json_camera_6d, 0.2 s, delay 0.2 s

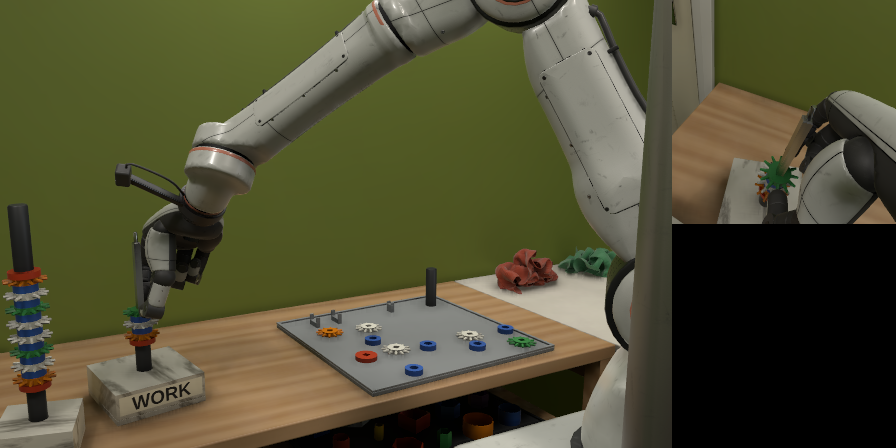R -286 128 994, -30 95 10, -35 -21 91, 28, tips 23 32 156, 23 101 158, 9 62 104, -14 56 91, -31 56 80. Base. Camera 448, -1 -98 -19
{"arm": {"position": [-0.286, 0.128, 0.994], "rotation": [-0.886, -0.237, -0.398, -0.354, -0.207, 0.912], "gripper": 0.028, "thumb": [0.023, 0.032, 0.156], "index": [0.023, 0.101, 0.158], "middle": [0.009, 0.062, 0.104], "ring": [-0.014, 0.056, 0.091], "little": [-0.031, 0.056, 0.080]}, "base": [0.000, 0.000, 0.000]}

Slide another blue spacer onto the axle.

{"arm": {"position": [-0.236, 0.107, 1.010], "rotation": [-0.886, -0.238, -0.398, -0.354, -0.207, 0.912], "gripper": 0.030, "thumb": [0.023, 0.031, 0.156], "index": [0.023, 0.102, 0.158], "middle": [0.009, 0.062, 0.105], "ring": [-0.014, 0.057, 0.093], "little": [-0.030, 0.056, 0.083]}, "base": [0.000, 0.000, 0.000]}
